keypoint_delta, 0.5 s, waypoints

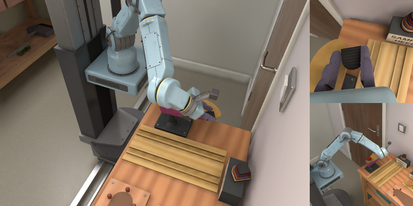R 183 630 558, 80 60 2, 3 0 -100, 34. Base. Camera 1635, 0 71 70, 100 -1 0

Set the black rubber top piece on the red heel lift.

R415490600507500439484500461 B500500500
